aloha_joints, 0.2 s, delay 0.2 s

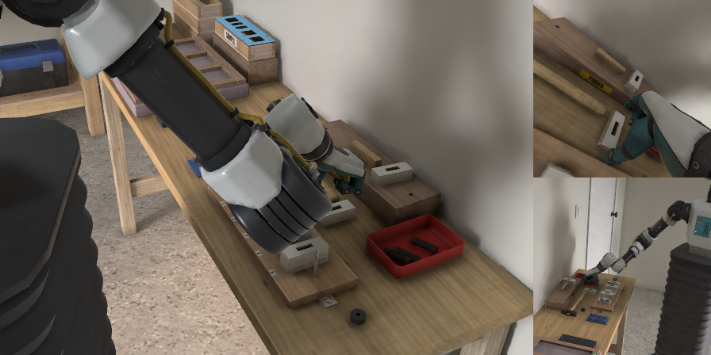R joints -15 40 92 1 -68 84, 320 -554 847, 0 0 -100, 34 -94 0, 62, tips 15 -6 124, 15 99 125, 6 43 74, -10 40 66, -22 39 60. Torso joints 462. Base. Camera -588 -323 1504, 83 -9 -55, -10 -99 1
[-0.269, 0.702, 1.602, 0.025, -1.180, 1.460, 0.64, 0.015, -0.006, 0.124, 0.015, 0.099, 0.125, 0.006, 0.043, 0.074, -0.010, 0.040, 0.066, -0.022, 0.039, 0.060, 0.462, 0.000, 0.000, 0.000]

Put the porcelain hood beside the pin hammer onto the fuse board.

[-0.236, 0.642, 1.511, -0.027, -1.111, 1.436, 0.64, 0.015, -0.006, 0.124, 0.015, 0.099, 0.125, 0.006, 0.043, 0.074, -0.010, 0.040, 0.065, -0.022, 0.039, 0.060, 0.462, 0.000, 0.000, 0.000]
